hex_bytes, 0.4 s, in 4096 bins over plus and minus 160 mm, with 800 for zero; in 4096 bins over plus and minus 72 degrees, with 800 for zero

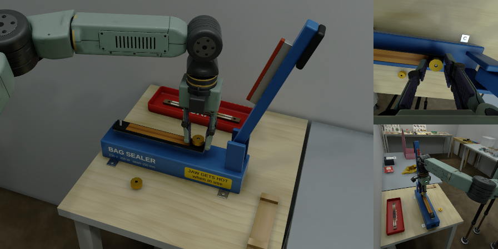R 45 629 730, 0 100 0, 98 0 -21, 36. Base. Camera 736, 2 63 77, 100 -3 0

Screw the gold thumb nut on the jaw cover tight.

8028018088028042C1B37800800800
